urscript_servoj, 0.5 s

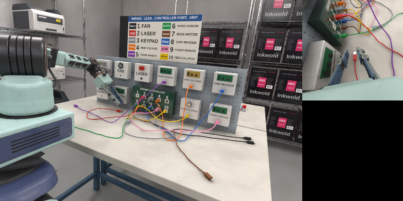R joints -55 91 -77 47 36 83 97, 632 161 70, 11 -71 -70, -99 -15 0, 33. Torso joints 417. Base. Camera -257 -544 369, 85 46 -24, 49 -87 7
servoj([-0.9575, 1.5832, -1.3508, 0.8226, 0.6232, 1.4482, 1.6946])
rq_move(194)
set_torso([0.417])
set_base([0.000, 0.000, 0.0000])

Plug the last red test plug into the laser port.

servoj([-0.9459, 1.5868, -1.3431, 0.7962, 0.6289, 1.4506, 1.7071])
set_base([0.000, 0.000, 0.0002])
